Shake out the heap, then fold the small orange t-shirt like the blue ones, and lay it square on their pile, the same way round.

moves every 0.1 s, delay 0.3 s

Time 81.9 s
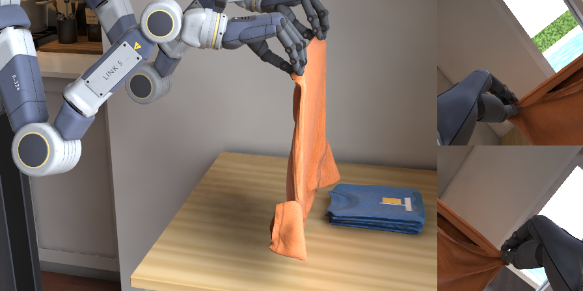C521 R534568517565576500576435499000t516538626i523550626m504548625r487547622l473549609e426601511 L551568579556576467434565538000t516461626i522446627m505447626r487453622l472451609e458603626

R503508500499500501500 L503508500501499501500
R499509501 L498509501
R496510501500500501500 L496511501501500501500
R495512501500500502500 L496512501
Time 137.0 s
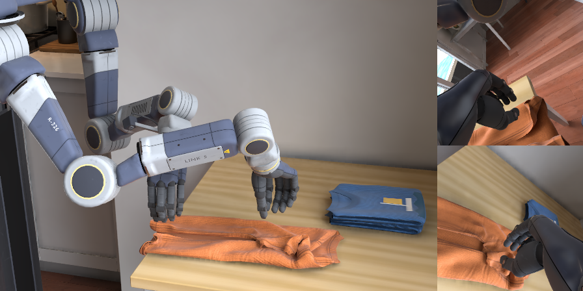C521 R522652551500600500543500590016t515531624i521562626m504562626r488562622l473564609e440621518 L469656555499600495515505599011t516465624i521439625m504437625r488438622l473436609e429639633

R478514499m500501501 L502505491502498499500
R484513500 L501506494502498499500
R491513500 L500507497
R495514500 L500509500500499500500
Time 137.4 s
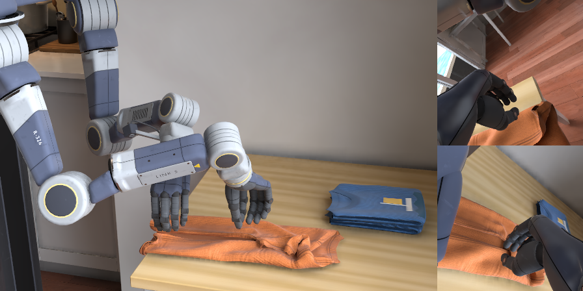C521 R509658550500600500543500590010t515534623i521559625m504560625r488562622l473564609e428629520 L471658548499600498512502599012t515466623i521439625m504438625r488438622l473436609e431638627

R496514500 L500511501
R497514500 L499513501
R497514501 L499513500
R497513501 L499513500
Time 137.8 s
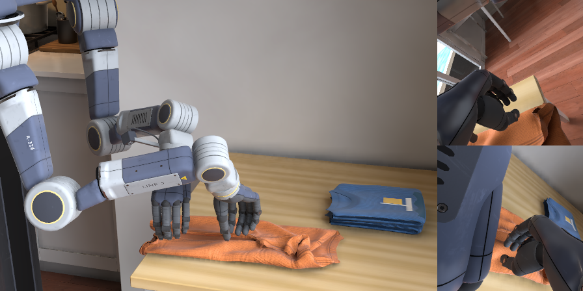C521 R504664550500600500543500590014t515532624i521561625m504562626r488562622l473564609e423632521 L471661546500600500509500600014t515468624i521439626m504439625r488438622l473436609e431638627

R498510500 L499511501
R499508500 L499508501
R499504501
hold
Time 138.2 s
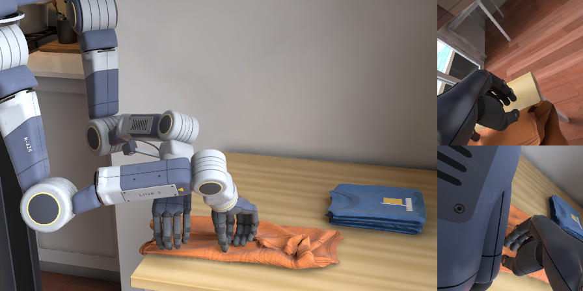C521 R503670550500600500543500590014t515532624i521561625m504562626r488562622l473564609e420633523 L471666546500600500509500600014t515468624i521439626m504439625r488438622l473436609e430638628

hold
Ri500501500 L500500500
Rt499500500
L499499501
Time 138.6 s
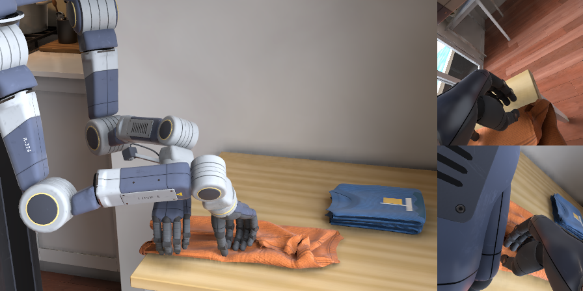C521 R503673550500600500543500590014t515532624i521561625m504561625r488562622l473564609e420634523 L471670546500600500509500600014t515468624i521439626m504439625r488438622l473436609e429638629

Ri500501501 L498499504
L496500506
L495501508
Rm500500499 L494501509
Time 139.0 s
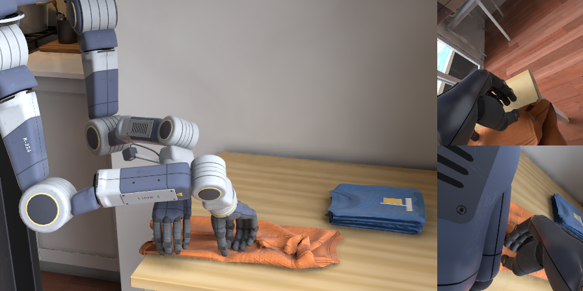C521 R503673550500600500543500590014t515532624i521561625m504561625r488562622l473564609e420634523 L471670546500600500509500600014t515468624i521439626m504439625r488438622l473436609e429638629

L493501511
Rt500499501 L492501512
L492501512
Rm500500501 L492501512
